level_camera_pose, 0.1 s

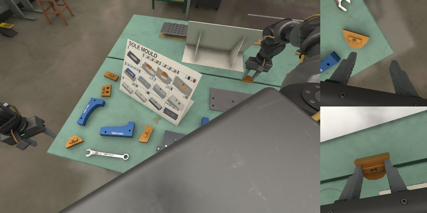R 518 635 581, 0 100 0, -97 0 25, 39. L -473 569 186, 0 100 0, -86 0 -51, 60. Base. Head -31 59. Camera 1516, 0 86 51, 100 0 0
R629659395500600500403500525039 L382642297500600500414500449060 B500500500 E500500

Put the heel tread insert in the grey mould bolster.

R629659395500600500403501525029 B500500488
